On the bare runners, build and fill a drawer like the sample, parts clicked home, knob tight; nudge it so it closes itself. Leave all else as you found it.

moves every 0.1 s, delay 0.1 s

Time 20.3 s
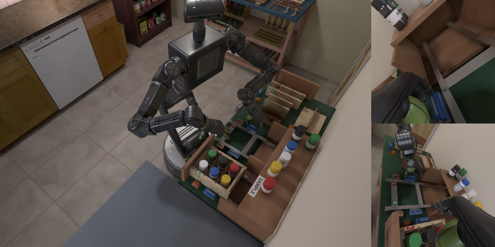C553 R529740413500600501597500522096t515488623i521606624m504606625r487607622l472604602e444730419 L595791463500600500420500559033t515487624i515422625m506456570r490459562l479461556e623748539

Lm500500497r500500497l501499498
L500498501i503525494m500500497r500499497l501499498
L500497501t503472495i503524495m500500497l501499498
L501491501t502474495i502523495m500499497r500499498l500500498
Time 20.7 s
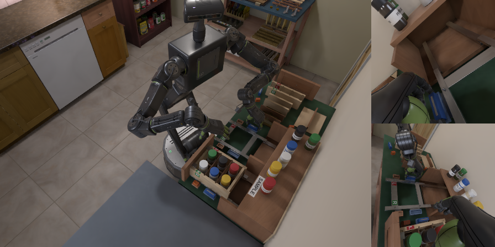C553 R529741413500600501597500522096t515488623i521606624m504606625r487607622l472604602e444730419 L595791463500600500420500559032t515486624i515422625m506457566r490459559l479460553e623748539

L501483501500501500500t502476496i502521496r500499498l500499498
L504474505500504500500t502478496i502519497
L509471509500508500500t501480497i502518497m500499499r499499499l500499499
L515473513500513500500t501481497i502517497r499499499
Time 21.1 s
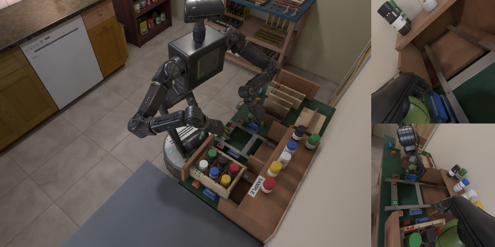C553 R529741413500600501597500522096t515488623i521606624m504606625r487607622l472604602e444730419 L596783464500600500422500563033t515486625i515421625m506456563r490458557l479459551e626743541

L518479517500516500500t501480497i501518497e518477533
L520482518500517500500t501479496i502521496
L520483517500517500500t501477496i502522496
L523486514500518501500
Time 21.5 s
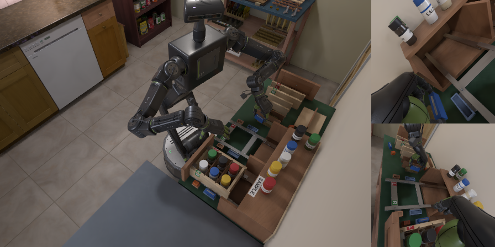C553 R529740413500600501597500522096t515488623i521606624m504606625r487607622l472604602e444730419 L604775471500600500439501579033t515486624i515421625m506455563r490457556l478458551e633734556

L526491511500518501500
L531497508500517500500
L535501506500517500500
L539506503500518500500
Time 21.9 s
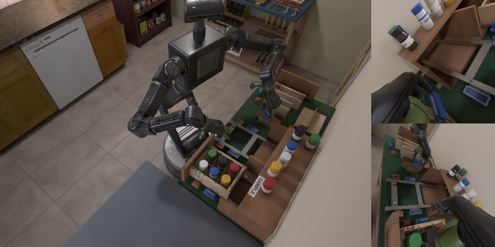C553 R529740413500600501598500522096t515488623i521606624m504606625r487607622l472604602e444730419 L616772475500600500461500592033t515486625i515421625m506455562r490457556l478458551e634727571

L542510500500518500500
L544515498500517500500
L545518496499517500500
L545520494499517500500
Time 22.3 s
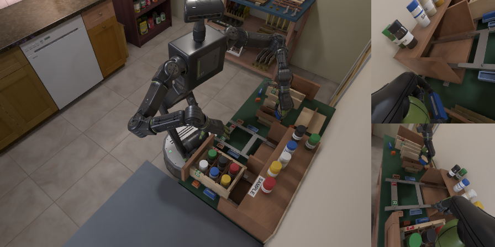C553 R529740413500600500597500522096t515488623i521606624m504606625r487607622l472604602e444730419 L635777474499600500486500599033t515486625i515421625m506455562r490457556l478458551e634726574

L544520494500516499500
L540521495500514499500
L532522496500512500500
L519520498499507499500
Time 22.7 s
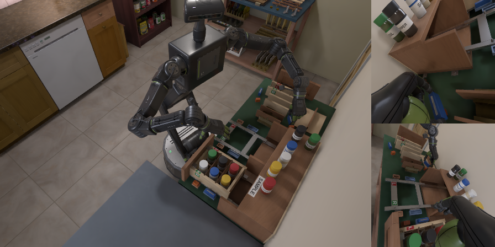C553 R530740413500600500597500522096t515488623i521606624m504606625r487607622l472604602e444730419 L653787471499600500508500600033t515486624i515421625m506455562r490457556l478458551e634730565

L506516500
L500509502500501499500
hold
hold
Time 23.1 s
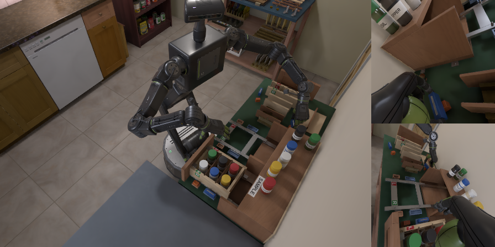C553 R529740413500600500597500522096t515488623i521606624m504606625r487607622l472604602e444730419 L656793471500600500512500599033t515486624i515421625m506455562r490457556l478458551e633733564

hold
hold
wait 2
L498498500
hold
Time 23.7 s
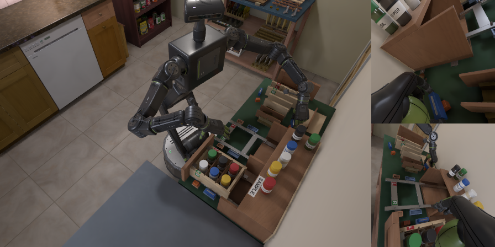C553 R530740413500600501597500522096t515488623i521606624m504606625r487607622l472604602e444730419 L656792471500600500512500599033t515486624i515421625m506455562r490457556l478458551e633733564

hold
hold
L500492501t502473494i503526494
L499483501t502472494i503527494e503490501
L498472501500499500500i503528494
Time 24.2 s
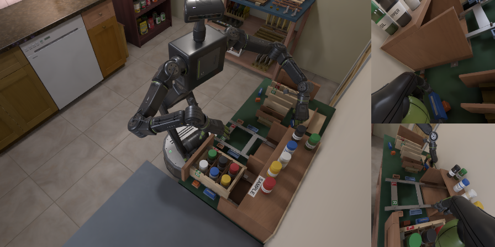C553 R530740413500600501597500522096t515488623i521606624m504606625r487607622l472604602e444730419 L656790470500600500512500599033t515486624i515421625m506455562r490457556l478458551e634731564

L493468502500497500500
L479471504500493500500i503527494
L465479506500488500500
L454490507500485500500
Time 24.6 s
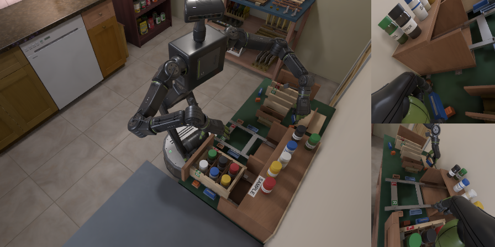C553 R530740413500600501597500522096t515488623i521606624m504606625r487607622l472604602e444730419 L650779471500600500505500600033t515486624i515421625m506455562r490457556l478458551e635725570

L449497508500483501500
L448500507500482501500
L450501506500482501500
L453501502500482501500
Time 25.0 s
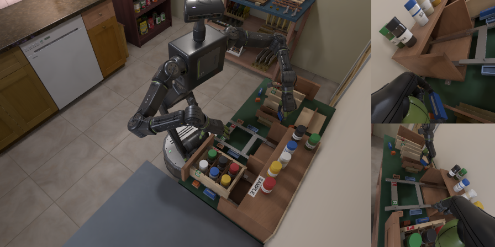C553 R529740413500600501597500522096t515488623i521606624m504606625r487607622l472604602e444730419 L629778474500600500480500598033t515486624i515421625m506455562r490457556l478458551e634726574

L457500499500481500500
L462500496499481500500
L466500494499482500500
L471500490500482501500e496515462
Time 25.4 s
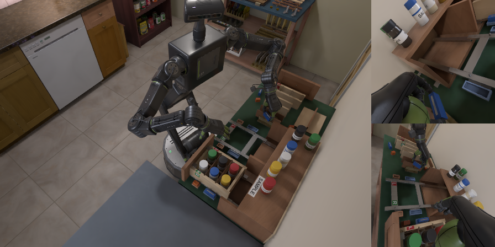C553 R529741413500600501597500522096t515488623i521606624m504606625r487607622l472604602e444730419 L611778473500600499455501589033t515486624i515421625m506455562r490457556l478458551e633733564

L474501487500482501500e494514458
L477501485500482500500
L479501484500482500500
L481504485500483500500
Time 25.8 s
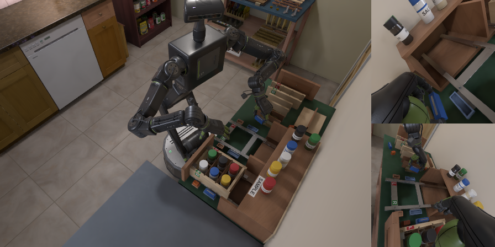C553 R529741413500600501597500522096t515488623i521606624m504606625r487607622l472604602e444730419 L600779467499600499433500574033t515486624i515421625m506455562r490457556l478458551e629740546

L484508487500485500500
L490513493500491500500
L496514499
L500509502
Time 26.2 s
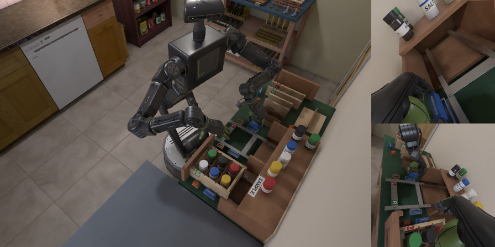C553 R529741413500600501597500522096t515488623i521606624m504606625r487607622l472604602e444730419 L595784462499600499421500561033t515486624i515421625m506455562r490457556l478458551e624745538

L501503502500500500500
hold
hold
L500503502
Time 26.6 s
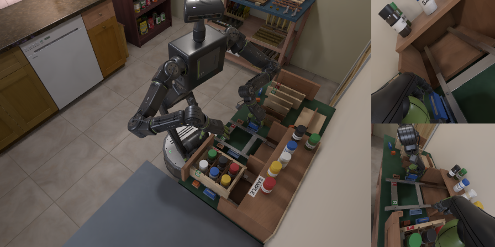C553 R529740413500600501597500522096t515488623i521606624m504606625r487607622l472604602e444730419 L595785463499600499421500561033t515486624i515421625m506455562r490457556l478458551e624746538

L500507504
L500509505501499499500
L500507504
L500506502500500500500
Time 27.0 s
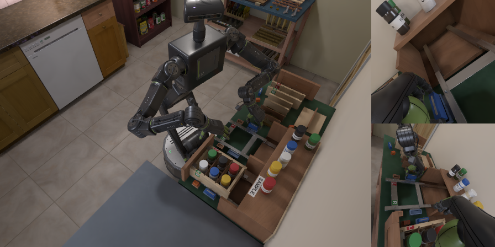C553 R529741413500600501598500522096t515488623i521606624m504606625r487607622l472604602e444730419 L595788463500600500420500560033t515486624i515421625m506455562r490457556l478458551e624747539

L500505501
hold
L500500501
hold
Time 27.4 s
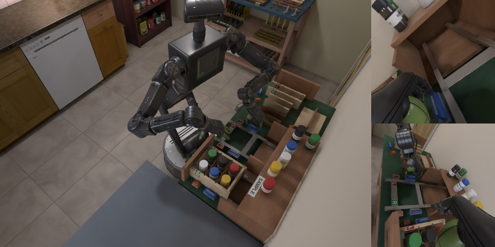C553 R529741413500600501597500522096t515488623i521606624m504606625r487607622l472604602e444730419 L595790463500600500420500560033t515486624i515421625m506455562r490457556l478458551e623748539

hold
L500499501
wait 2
L501499502
hold
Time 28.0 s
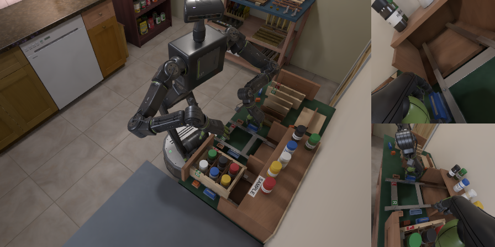C553 R529741413500600501597500522096t515488623i521606624m504606625r487607622l472604602e444730419 L595790463500600499420500560033t515486624i515421625m506455562r490457556l478458551e623748540

hold
hold
L500503501t504460488i504539488e501498499
L500508501t505454484i506544483
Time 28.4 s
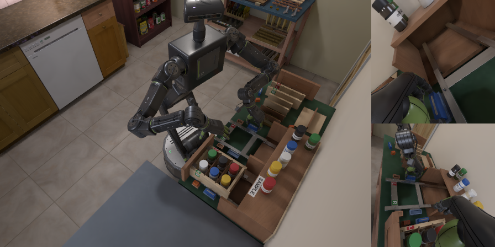C553 R529741413500600501597500522096t515488623i521606624m504606625r487607622l472604602e444730419 L595791463500600499420500561033t515486624i513421625m506455562r490457556l478458551e624747540

L500510502t505453483i508545483
L500513503
L501516502t505453483i508544484
L501519502
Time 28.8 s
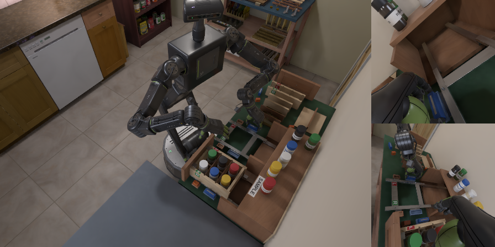C553 R529740414500600500597500522096t515488623i521606624m504606625r487607622l472604602e444730419 L595792463500600498420501560032t515484624i514420625m506455562r490457556l478458551e623748540

L501520502
L501518502
L502514502
L502509502
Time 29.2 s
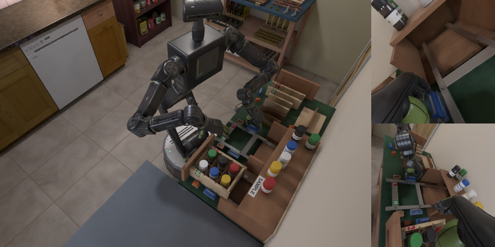C553 R529740414500600500597500522096t515488623i521606624m504606625r487607622l472604602e444730419 L595792463500600498420501560031t514483624i513419624m506455562r490457556l478458551e623748540

L502505502
L501501502
L501500502501500500500
hold
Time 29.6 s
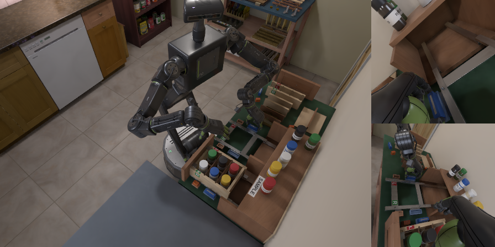C553 R529741413500600501598500522096t515488623i521606624m504606625r487607622l472604602e444730419 L595792463500600500421500561031t515483624i513420624m506455562r490457556l478458551e623748540

hold
Lt503464490i506536491
L501500501t501487498i502513499
Lt500501500i500499500
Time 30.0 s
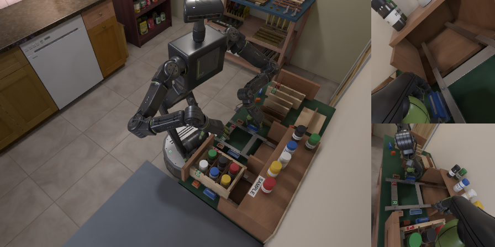C553 R529740413500600501597500522096t515488623i521606624m504606625r487607622l472604602e444730419 L595791464500600500420500561032t515484624i514420625m506455562r490457556l478458551e623748540

Lt500503500i499497500
Lt500504500i499495500
L500499502t500512499i500488500m500501505r500500503l500500503
Li501492500m500502507r500501504l500501503
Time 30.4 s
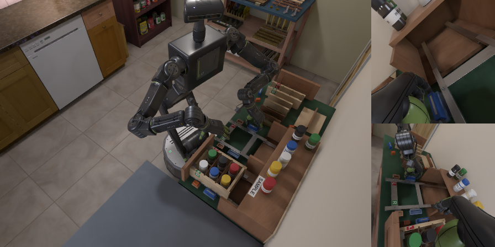C553 R529741413500600501597500522096t515488623i521606624m504606625r487607622l472604602e444730419 L595792463500600500420500561041t515490624i513414625m506455563r490457556l478458551e623748540

Lt500506500i502498501m500501508r500502507l501502506
Lt500500501i502503501m500500506
Lt500497501m500500505r500500503l500500503
L500498501r500500502l500500502
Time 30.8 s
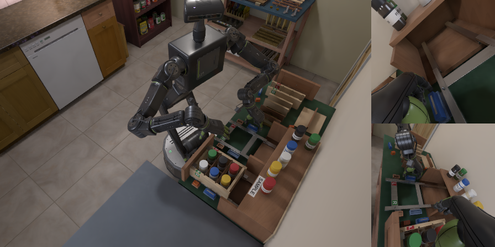C553 R529740413500600501597500522096t515488623i521606624m504606625r487607622l472604602e444730419 L595792464500600500420500561047t515496624i515411626m506456572r490459563l479460557e623748540

L500497501r500500502l500500502
L500492501r500501503
L501485502r500500502
L505476505500504500500r500501501l501501501e509486503
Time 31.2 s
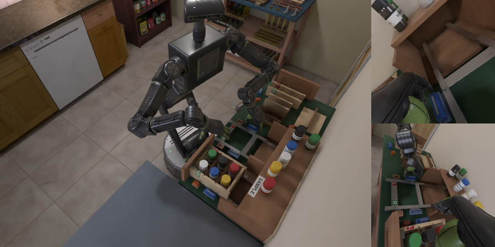C553 R529741413500600501597500522096t515488623i521606624m504606625r487607622l472604602e444730419 L595788464500600500420500561046t515495625i515412626m506457574r490460566l478460559e624747539

L509470509500508500500e514480511
L514472513500512500500e517479523
L518478516500516500500e517479533
L520482517500518500500e515479538
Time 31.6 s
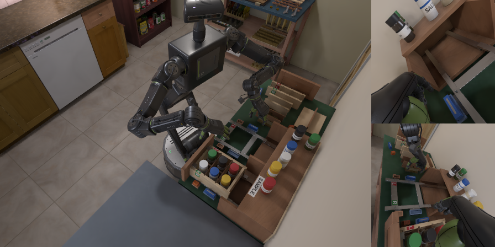C553 R529741413500600501597500522096t515488623i521606624m504606625r487607622l472604602e444730419 L600778468500600500432500573046t515495625i515412626m506457574r490460566l479461560e630738548

L521483516499518501500e512479541
L523487514500517501500e509480540
L527491512500517500500
L531496509500517500500
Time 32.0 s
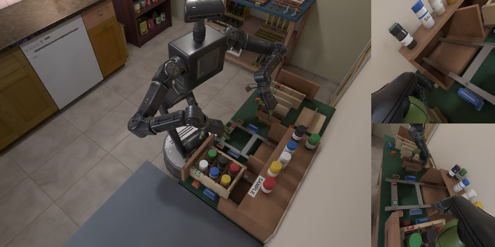C553 R529740413500600501597500522096t515488623i521606624m504606625r487607622l472604602e444730419 L611772474500600500453500588046t515495625i515412626m506457574r490460566l479461560e634729565

L535501506500518500500
L539506502500518500500
L542511500499517500500
L545515497499517500500
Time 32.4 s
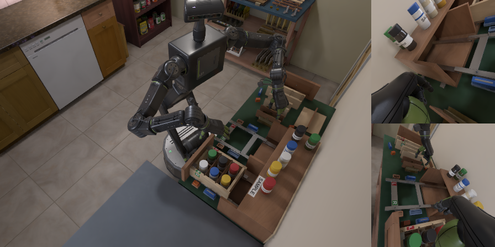C553 R529740413500600501597500522096t515488623i521606624m504606625r487607622l472604602e444730419 L627775475500600500477500597046t515495625i515412626m506457574r490460566l479461560e634725575

L546518495500517500500
L545519494500516500500
L544519494499516500500
L539521495499514499500
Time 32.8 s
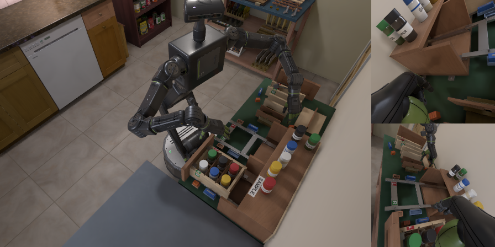C553 R530740413500600500597500522096t515488623i521606624m504606625r487607622l472604602e444730419 L647783472499600500501500600046t515495625i515412626m506457574r490460566l479461560e634727570

L532522497500512499500
L518521499500507499500
L506516500
L500509501
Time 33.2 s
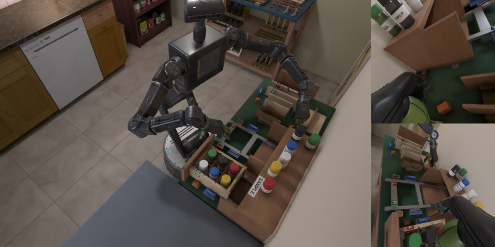C553 R530741413500600500597500522096t515488623i521606624m504606625r487607622l472604602e444730419 L656792471499600499512501599046t515495625i515412626m506457574r490460566l479461560e634732564

hold
hold
hold
L499503499t500496500i500504500
L498507497
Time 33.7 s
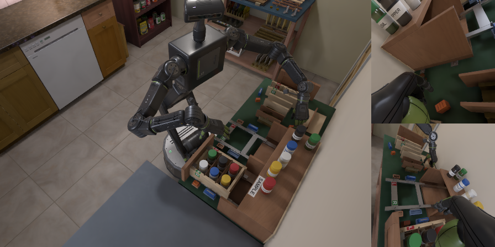C553 R529740413500600500597500522096t515488623i521606624m504606625r487607622l472604602e444730419 L656793471500600499512501599045t515494625i515412626m506457574r490460566l479461560e633732564

L498511497
L499513498500499500500t500497500i500504500
L499511500t500497500i500504500
L499508501t500497500i500504500
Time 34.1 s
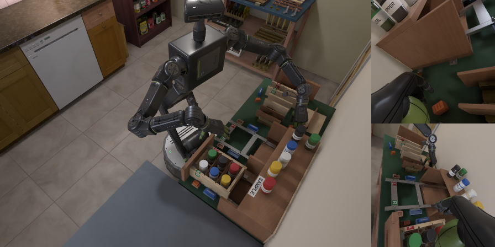C553 R529740413500600501597500522096t515488623i521606624m504606625r487607622l472604602e444730419 L656798469500600499511501599039t515490625i515417626m506457574r490460566l479461560e633735562

Lt500497500i500504500
Lt500497500i500505500
L499499501t500497500i500505500
Lt500496500i500506500
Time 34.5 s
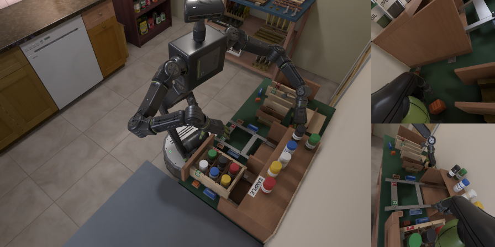C553 R529740413500600500597500522096t515488623i521606624m504606625r487607622l472604602e444730419 L656800470500600499511501599032t515487625i515422626m506457574r490460566l479461560e632735562

Lt500496500i500506500
Lt500496500i500506500
Lt500496500i500506500
Lt500495500i500506500
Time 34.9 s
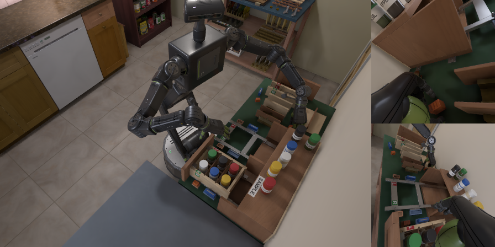C553 R529740413500600500597500522096t515488623i521606624m504606625r487607622l472604602e444730419 L656800470500600499511501599025t515482625i515429626m506457574r490460566l479461560e632735562

Lt500495500i500506500
Lt500495500i500506500
Lt500495500i500507500
Lt500495500i500507500
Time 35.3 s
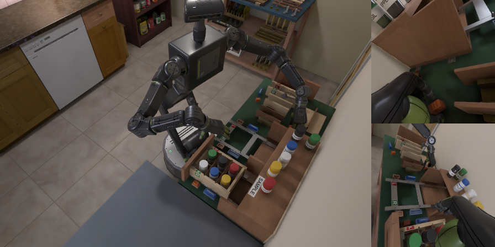C553 R529740413500600500597500522096t515488623i521606624m504606625r487607622l472604602e444730419 L656800470500600499511501599016t515477625i516436626m506457574r490460566l479461560e632735562

Lt500495500i501507500
Lt500494500i501507500
Lt500494500i501507500
Lt500498499i500504499
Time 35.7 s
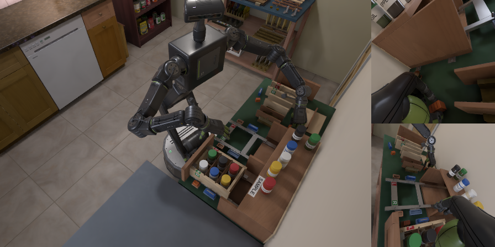C553 R529740413500600500597500522096t515488623i521606624m504606625r487607622l472604602e444730419 L656800470500600499511501599007t515472625i516443627m506457574r490460566l479461560e632735562

Lt501489497i502512495m500500499r500499498l500499499
Lt502479493i504520491m500500497r500500497l500500497
Lt503470489i505523488l501500497
L500498500m500500497r500500497l501500497
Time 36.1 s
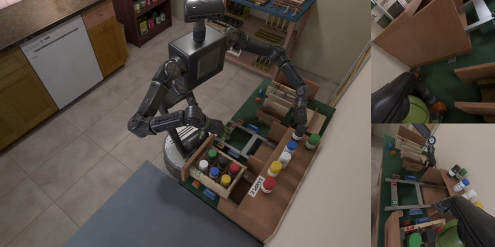C553 R529740413500600501597500522096t515488623i521606624m504606625r487607622l472604602e444730419 L656800470500600499511501599006t515472625i516447626m506457572r490460564l479461558e632735562

L500491500t503470489i505526488m500500497r500500497l501499497
L499482500m500500497e504490501
L499471501t504472490i506528487m500500497r500500497l500500498
L498464501m500500497l500500498
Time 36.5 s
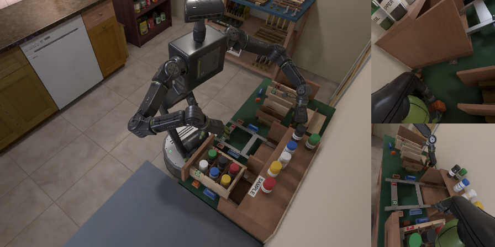C553 R530741413500600500597500522096t515488623i521606624m504606625r487607622l472604602e444730419 L656795469500600499511501599004t514469624i516445626m506456568r490460561l479460555e634732563

L493461501500501500500
L485463501m500500497r500499497l500499498
L473470501500502500500
L461479501500504500500
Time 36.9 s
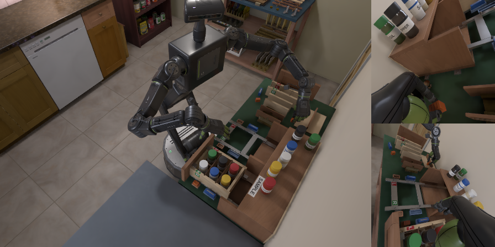C553 R530740413500600501597500522096t515488623i521606624m504606625r487607622l472604602e444730419 L651780470500600499512501599004t514470624i516445626m506456565r490460558l479460553e635726567

L452488502500505500500m500499498r500499499l500499499
L449494502500505500500e500497507
L446499501500505500500e500499502
L446500501500505501500t505473490r500499499e500501498
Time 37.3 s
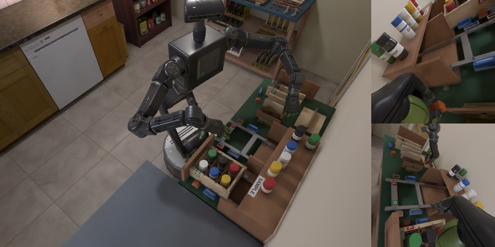C553 R529740413500600501597500522096t515488623i521606624m504606625r487607622l472604602e444730419 L631775470501600499519501598004t514470624i516445626m506455563r490459557l478459551e635725569

L445501501500505501500
L445501501500505500500
L445501500500505500500
L446501498500505501500
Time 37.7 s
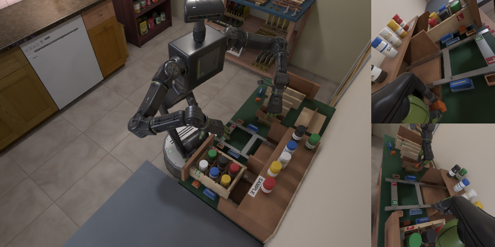C553 R529741413500600501597500522096t515488623i521606624m504606625r487607622l472604602e444730419 L607776470501600499526501596005t515470624i516445626m506455563r490458556l478459551e635727566

L446500494500506501500
L446501491500506500500
L447501488500507500500
L448501484500507500500e491510457
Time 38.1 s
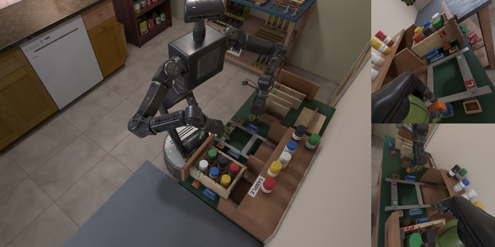C553 R529741413500600501597500522096t515488623i521606624m504606625r487607622l472604602e444730419 L584777467500600499535501594005t515470624i516445626m506455563r490458556l478459551e633733552

L451501478499507500500e487508452
L454502473499508500500
L460502467500508500500
L464501462500508500500
